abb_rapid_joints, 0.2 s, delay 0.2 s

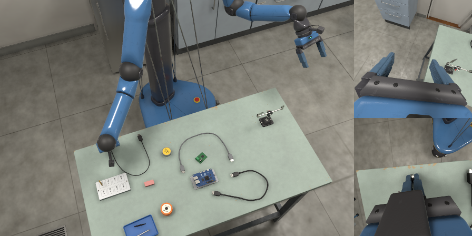R joints 65 26 50 -17 -94 138, 199 -630 20, -39 15 -91, 38 93 0, 9. L joints 9 17 99 14 -71 155, 678 252 259, 72 -13 -68, -26 -96 -9, 94. Torso joints 830. Base. Camera 934 -873 1463, -36 34 -87, 72 69 -3
T_ROB_R: MoveAbsJ [65.4,26.1,50.2,-16.9,-94.4,138.1], vmax, fine, tool0;
T_ROB_R: g_MoveTo 9.2;
T_ROB_L: MoveAbsJ [8.6,16.8,98.8,14.4,-71.0,155.1], vmax, fine, tool0;
T_ROB_L: g_MoveTo 94.0;
Set_torso [830.2];
Set_base [0.0,0.0,0.0];

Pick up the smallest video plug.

T_ROB_R: MoveAbsJ [65.7,14.4,82.4,-15.1,-101.7,125.0], vmax, fine, tool0;
T_ROB_R: g_MoveTo 0.0;
Set_base [0.0,-0.1,0.0];
